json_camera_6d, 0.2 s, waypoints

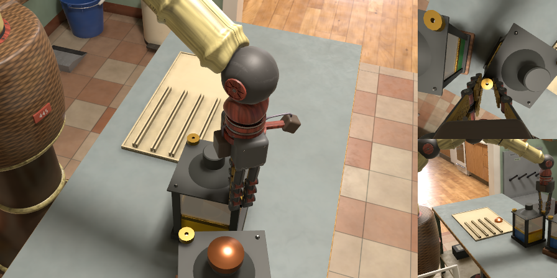R 54 101 853, -2 69 72, -29 -70 66, 23. Base. Camera 881, 2 -69 -72
{"arm": {"position": [0.054, 0.101, 0.853], "rotation": [-0.957, 0.198, -0.210, -0.289, -0.696, 0.658], "gripper": 0.023}, "base": [0.000, 0.000, 0.000]}

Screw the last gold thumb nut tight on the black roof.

{"arm": {"position": [0.053, 0.103, 0.855], "rotation": [-0.999, -0.046, 0.020, 0.048, -0.721, 0.692], "gripper": 0.000}, "base": [0.000, 0.000, 0.000]}
